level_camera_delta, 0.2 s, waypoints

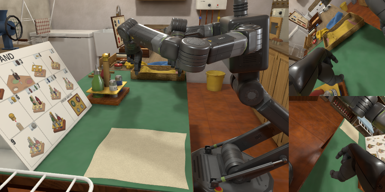R 159 277 1027, 0 100 0, -14 0 -99, 25, tips 15 19 124, 15 75 126, 6 44 74, -10 40 66, -21 39 59. L -32 278 1058, 0 100 0, -14 0 -99, 26, tips 15 -18 124, 15 -75 126, 6 -43 74, -10 -40 66, -22 -39 60. Base. Camera 385, 0 36 93, 100 0 0

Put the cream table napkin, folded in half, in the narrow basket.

R500500501500500500499t500499500i500499500m500500500r500500500l500500499 L500500501t500500500i500500500m500500500r500500500l500500500 B500507500
